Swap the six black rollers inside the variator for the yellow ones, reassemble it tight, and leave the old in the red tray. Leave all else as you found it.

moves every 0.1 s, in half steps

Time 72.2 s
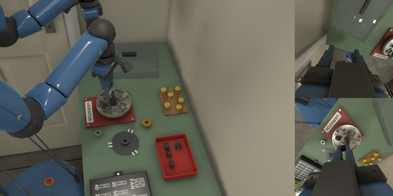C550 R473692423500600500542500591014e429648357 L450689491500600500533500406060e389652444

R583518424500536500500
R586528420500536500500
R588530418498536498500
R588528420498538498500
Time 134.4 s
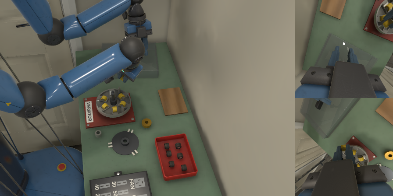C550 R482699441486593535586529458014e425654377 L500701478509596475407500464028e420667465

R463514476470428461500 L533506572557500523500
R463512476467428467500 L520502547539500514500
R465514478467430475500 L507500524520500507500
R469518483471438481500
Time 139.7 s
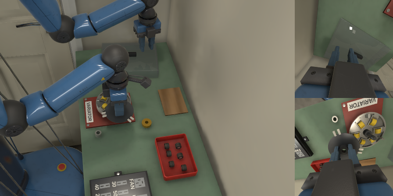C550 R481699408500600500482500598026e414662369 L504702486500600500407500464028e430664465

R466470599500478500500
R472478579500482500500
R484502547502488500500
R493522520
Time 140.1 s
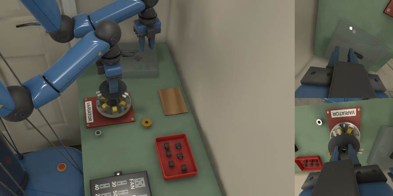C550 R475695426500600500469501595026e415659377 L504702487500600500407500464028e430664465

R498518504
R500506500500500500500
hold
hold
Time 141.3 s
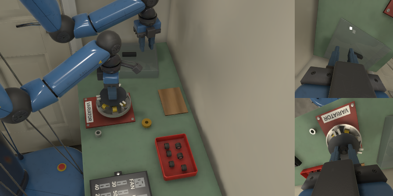C550 R475705426500600500495500600026e414660376 L504702486500600500407500464028e430664465

R498524500
R500524500
R500514500
hold
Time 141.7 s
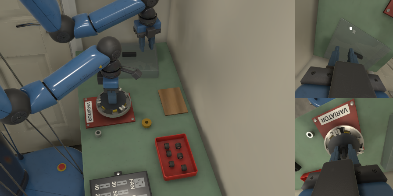C550 R474710426500600500497500600026e413660376 L504702486500600500407500464028e430664465

hold
R500498500500500500513
hold
hold
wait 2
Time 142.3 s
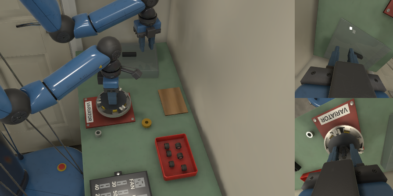C550 R475710426500600500497500600039e413660376 L504702486500600500407500464028e430664465

hold
R498496500
R500478500
R500456498500500500492
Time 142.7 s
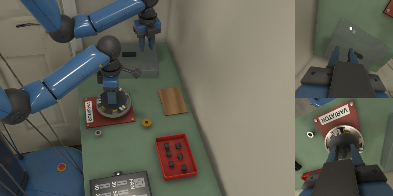C550 R474708426500600500497500600039e414660376 L504702486500600500407500464028e430664465

R496442492
R491444480500498500500
R482478455500492500500
R473514433500490500500
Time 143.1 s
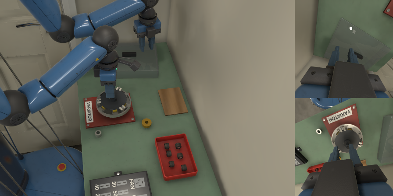C550 R473698421500600500494500600031e412662374 L504702487500600500407500464028e430664465

R466540414500488500500
R464552408500484500500
R466560416500486500500
R473560435498490500500
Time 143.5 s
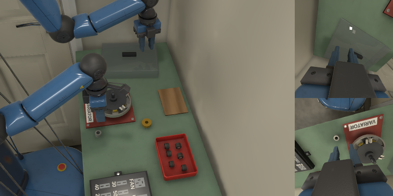C550 R465709402500600501484499599031e399668361 L504702486500600500407500464028e430664465

R484556461498494500500
R495548486
R500530498
hold
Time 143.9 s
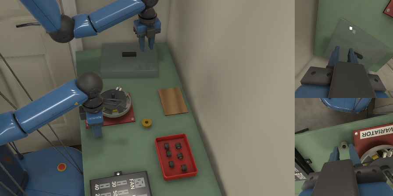C550 R463719397500600500482500598031e394669357 L504702487500600500407500464028e430664465

hold
hold
hold
hold
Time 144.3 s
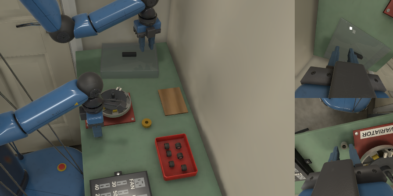C550 R463719397500600500482500598031e394669357 L504702486500600500407500464028e430664465

R500514502
R500526502
R498528500
R498526500500500500468
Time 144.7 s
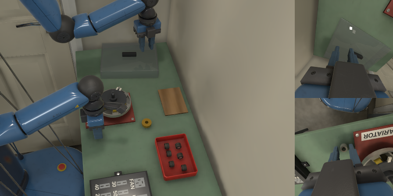C550 R463724397500600500482500598031e394669357 L504702487500600500407500464028e430664465

R500516500
hold
hold
hold
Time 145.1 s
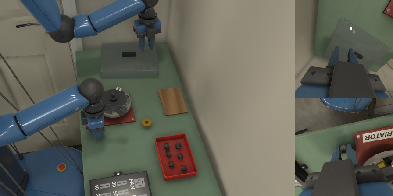C550 R463726397500600500482500598020e394669357 L504702486500600500407500464028e430664465

hold
R498496498
R498478498
R500456502
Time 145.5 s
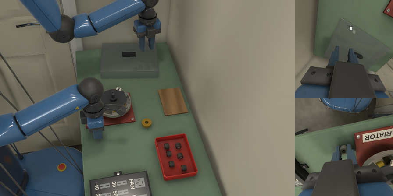C550 R463724397500600500482500598019e394669357 L504702486500600500407500464028e430664465

R505432514500508500500
R513416529500518500500
R522422555500534502500
R531436577500550502500
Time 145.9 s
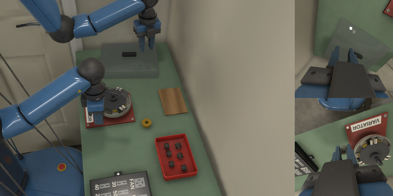C550 R466707404500600500496500600019e400667362 L504702486500600500407500464028e430664465

R536444590500558500500
R534448588500558500500
R527458571500546500500
R520474551502534500500
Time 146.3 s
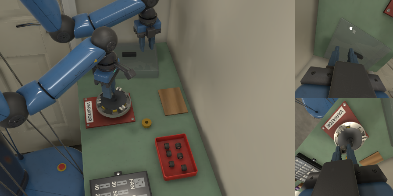C550 R473696422500600499537501593019e413661375 L504702487500600500407500464028e430664465

R511500529502520500500
R504518510500508500500
R502516502
hold
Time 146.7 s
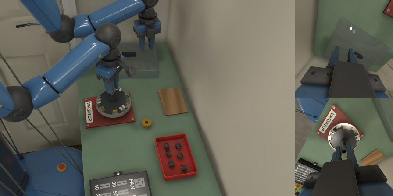C550 R475698426499600500545501589019e415659377 L504702486500600500407500464028e430664465

R500500500
hold
R498502500
R498510500
R500518498500504498500
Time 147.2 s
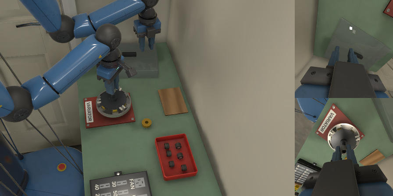C550 R475699426500600500545501589019e415659377 L504702487500600500407500464028e430664465

R500522498500522498500
R500522500502546500500
R500516500502570500500
R500512500500588500500
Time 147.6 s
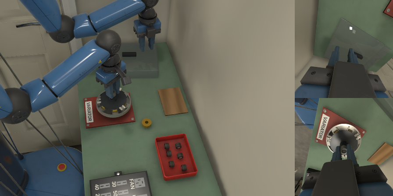C550 R475704426500600500572500569019e414660376 L504702486500600500407500464028e430664465

R498514500500590500500
R498516500500580500500
R500512500500548500500
R500504500500516500500
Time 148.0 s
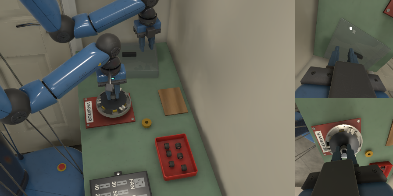C550 R474707426500600500597500523019e413660376 L504702486500600500407500464028e430664465

hold
hold
R500500500500500500513
hold
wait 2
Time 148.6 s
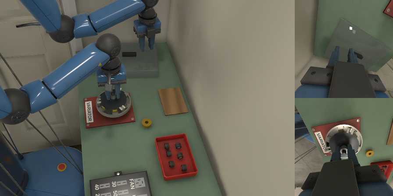C550 R475707426500600500598500520030e413660376 L504702486500600500407500464028e430664465

hold
hold
R500488500
R498468500
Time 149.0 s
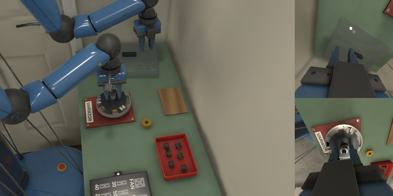C550 R475706426500600500598500520032e414660376 L504702486500600500407500464028e430664465

R502456498500496500514
R510456494500486500500
R523476487500470500500
R537508480500450500500
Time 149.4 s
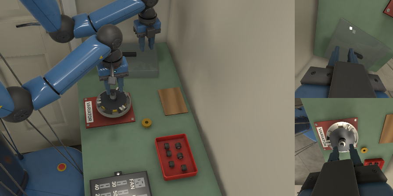C550 R477698425500600500595499532041e416659377 L504702487500600500407500464028e430664465

R551532474500434500500
R559544469500422500500
R562548467500416500500
R564546467500414500500
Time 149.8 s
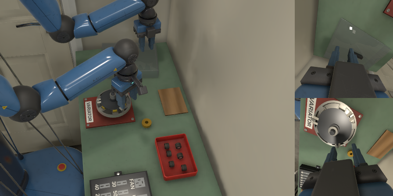C550 R489707418499600500563500578046e423656376 L504702486500600500407500464028e430664465

R564546467500414498500
R559544469500418498500
R551538472500432498500
R537526480500450498500
